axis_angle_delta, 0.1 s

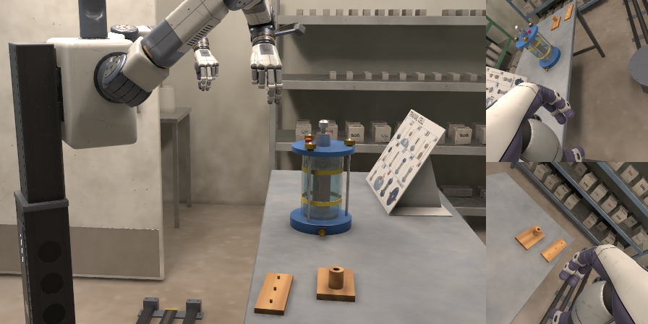R 437 -263 380, 1 0 -100, -38 -93 0, 40, tips 15 19 125, 24 74 126, 6 74 125, -9 40 66, -21 39 60. L 564 457 332, 0 0 -100, 11 99 0, 39, tips 15 -20 125, 23 -73 125, 7 -74 125, -10 -40 66, -21 -39 59. Base. Camera -369 -1624 577, 46 86 -23, 88 -47 0

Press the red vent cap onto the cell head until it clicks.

right position: -0.6 -0.2 0.4; rotation: -0.07 0.95 -0.32 0.5; thumb: 0.0 0.0 0.0; index: 0.0 0.0 0.0; middle: 0.0 0.0 0.0; little: 0.0 0.0 0.0
left position: 0.1 0.0 0.0; rotation: 0.87 0.49 -0.01 0.1; gripper: 3.9; thumb: 0.0 0.0 0.0; index: 0.0 0.0 0.0; middle: 0.0 0.0 0.0; ring: 0.0 0.0 0.0; little: 0.0 0.0 -0.1
